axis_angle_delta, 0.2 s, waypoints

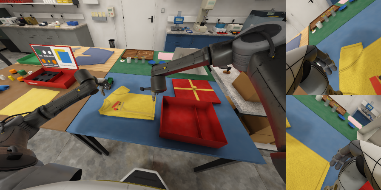R 624 6 113, 1 -1 -100, 100 0 1, 48, tips 13 18 134, 25 83 136, 6 83 135, -11 83 132. L 623 377 113, 0 -1 -100, -100 0 0, 48, tips 13 -19 134, 25 -83 135, 6 -83 135, -11 -83 132. Base. Head 9 46. Camera 136 14 626, 69 10 -72, 15 -99 0

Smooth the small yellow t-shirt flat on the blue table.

right position: 1.8 0.0 -0.4; rotation: -0.22 0.96 0.17 0.4; gripper: 4.8; thumb: 0.0 0.0 0.0; index: 0.0 -0.1 0.0; middle: 0.0 0.0 0.0
left position: 1.8 0.0 -0.4; rotation: 0.70 0.52 0.49 0.4; gripper: 4.8; thumb: 0.0 -0.1 0.0; index: 0.0 0.1 0.0; ring: 0.0 0.0 0.0
base: 0.0 0.0 0.0
head: -0.1 0.0
